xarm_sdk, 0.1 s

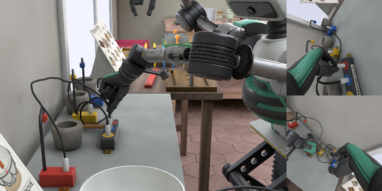R 415 -262 1223, 0 0 -100, 100 2 0, 16, tips 15 25 124, 16 68 126, 6 44 74, -10 41 66, -21 39 60. L 537 -155 934, 41 10 -91, -22 98 0, 0, tips 16 -40 125, 16 -58 126, 7 -44 70, -9 -41 62, -21 -40 56. Base. Camera 615 994 1343, -15 -94 -30, -99 16 -1
right.set_servo_cartesian([414.8, -262.3, 1222.7, 179.8, 0.3, 90.9])
right.set_gripper_position(138)
right.move_thumb(15.3, 25.3, 124.2)
right.move_index(15.6, 68.2, 125.5)
right.move_middle(6.4, 43.6, 74.4)
right.move_ring(-9.9, 40.6, 66.0)
right.move_little(-21.2, 39.4, 59.7)
left.set_servo_cartesian([536.5, -155.0, 934.5, 179.8, 25.1, -167.5])
left.set_gripper_position(0)
left.move_thumb(15.6, -40.1, 125.2)
left.move_index(15.8, -57.7, 125.9)
left.move_middle(6.7, -43.8, 70.4)
left.move_ring(-9.5, -41.0, 61.9)
left.move_little(-21.4, -40.2, 56.3)
base.move(0.0, 0.0, 0.0)

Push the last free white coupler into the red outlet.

right.set_servo_cartesian([415.0, -262.1, 1222.4, 179.9, 0.3, 90.9])
right.set_gripper_position(137)
right.move_thumb(15.4, 25.3, 124.2)
right.move_index(14.9, 68.4, 125.3)
right.move_middle(6.4, 43.6, 74.7)
right.move_ring(-10.0, 39.8, 65.2)
right.move_little(-20.9, 39.4, 59.8)
left.set_servo_cartesian([533.8, -154.6, 929.1, 179.8, 25.1, -167.5])
left.move_thumb(16.0, -49.8, 122.1)
left.move_index(17.1, -48.7, 123.0)
left.move_middle(6.6, -43.6, 69.8)
left.move_ring(-9.5, -40.6, 62.2)
left.move_little(-21.1, -40.2, 56.4)
base.move(0.0, 0.1, 0.0)
